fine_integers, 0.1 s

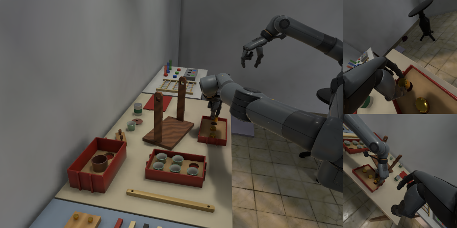R 481 -421 305, 0 -1 -100, 88 48 -1, 28, tips 17 15 123, 26 76 125, 6 43 74, -13 40 67. L 573 -260 66, -1 0 -100, -5 100 0, 12, tips 16 -26 123, 25 -65 124, 6 -45 63, -14 -43 57. Base. Camera 239 816 636, 42 -78 -46, -87 -49 4
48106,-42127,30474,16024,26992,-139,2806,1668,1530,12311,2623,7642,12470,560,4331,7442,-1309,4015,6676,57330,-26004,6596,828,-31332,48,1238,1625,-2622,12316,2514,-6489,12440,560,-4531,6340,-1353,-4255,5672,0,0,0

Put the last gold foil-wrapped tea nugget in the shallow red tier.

48063,-42057,30530,16021,26995,-131,2817,1595,1515,12313,2598,7635,12467,560,4332,7452,-1321,4022,6623,57579,-26293,5517,729,-31400,16,0,1806,-3573,12117,2418,-5632,12245,560,-4482,6365,-1342,-4259,5664,0,1,2
